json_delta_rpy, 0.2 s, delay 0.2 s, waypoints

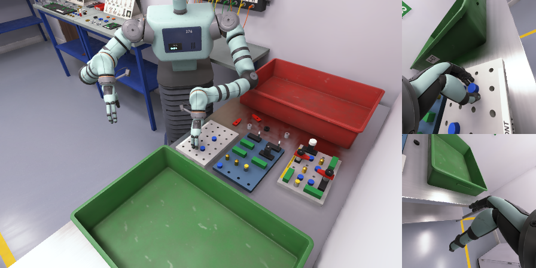R 509 -292 192, 0 1 -100, 100 0 0, 81, tips 13 -10 103, 18 89 104, 3 90 105. L 555 22 29, 0 0 -100, -99 14 0, 28, tips 13 -19 104, 20 -60 106, 5 -60 105. Base. Camera 1327 1 783, -74 4 -67, 8 100 -3

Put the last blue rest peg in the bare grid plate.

{"right": {"position": {"x": 0.5, "y": 0.4, "z": -0.2}, "rotation": {"roll": -0.4, "pitch": 0.1, "yaw": 0.1}, "thumb": {"thumb_x": -0.1, "thumb_y": 0.0, "thumb_z": 0.0}}, "left": {"position": {"x": 8.9, "y": 6.0, "z": 28.2}, "grip": 0.42, "thumb": {"thumb_x": -0.1, "thumb_y": 3.0, "thumb_z": 0.0}, "index": {"index_x": -0.1, "index_y": -3.1, "index_z": 0.0}, "middle": {"middle_x": 0.5, "middle_y": -3.3, "middle_z": 0.0}}, "base": {"forward": -0.3, "left": 0.7, "turn_left": 0.0}}
